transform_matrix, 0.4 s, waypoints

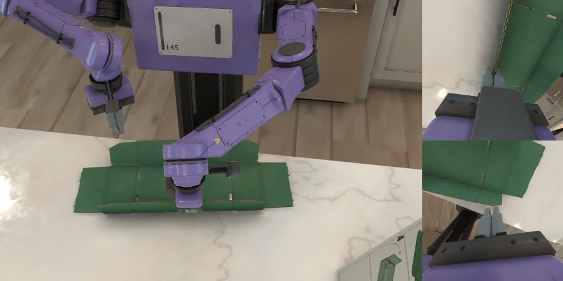R 417 -145 102, 4 1 -100, 55 -84 1, 6. L 578 53 45, -26 -3 -96, -96 -13 26, 6. Base. Camera 1260 197 928, -70 -10 -71, -12 99 -2
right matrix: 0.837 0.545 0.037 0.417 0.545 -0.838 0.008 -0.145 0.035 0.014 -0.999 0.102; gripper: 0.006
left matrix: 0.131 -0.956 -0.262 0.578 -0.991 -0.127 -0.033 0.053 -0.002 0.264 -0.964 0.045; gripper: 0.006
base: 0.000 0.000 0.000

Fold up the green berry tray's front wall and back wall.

right matrix: 0.980 0.201 0.003 0.402 0.201 -0.980 0.000 -0.159 0.003 0.001 -1.000 0.100; gripper: 0.000
left matrix: 0.131 -0.957 -0.260 0.578 -0.991 -0.126 -0.034 0.053 0.000 0.262 -0.965 0.045; gripper: 0.000
